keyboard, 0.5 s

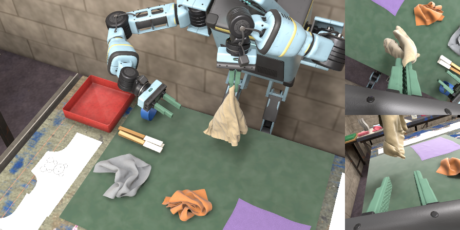R -34 1129 1006, 80 21 -56, -58 1 -82, 39. L 155 924 911, -3 97 -25, -99 1 16, 3. Base. Camera 2158, -3 75 66, 100 3 0

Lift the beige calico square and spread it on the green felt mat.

R> d5 f10 s5 k2 e1 l3 L> a4 r13 q12 z2
